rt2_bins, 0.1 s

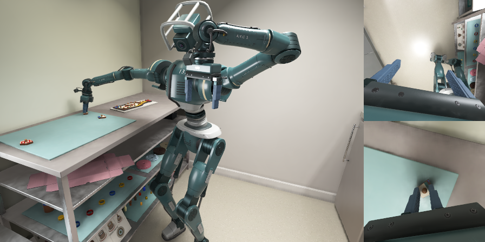R 370 -741 893, 16 -12 -98, -60 -80 0, 22. L 318 375 1180, 0 0 -100, 0 -100 0, 110. Base. Camera 801 833 1335, -62 -71 -32, -76 65 3

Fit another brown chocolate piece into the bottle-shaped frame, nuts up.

0 128 128 128 128 128 128 232 128 128 128 128 128 128 0 128 128 128
